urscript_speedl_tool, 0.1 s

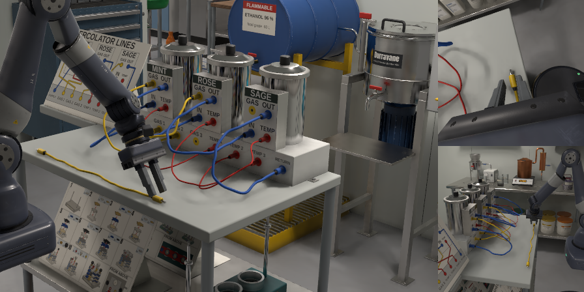R -139 673 1642, 40 85 -35, -66 0 -75, 25. Base. Camera 703, 1 32 95, 100 -2 0

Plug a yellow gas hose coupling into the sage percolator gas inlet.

speedl(in_tool([-0.021, -0.005, 0.021, 0.00, 0.00, 0.00]), a=5)
rq_move(196)
set_base([0.000, 0.000, 0.00])
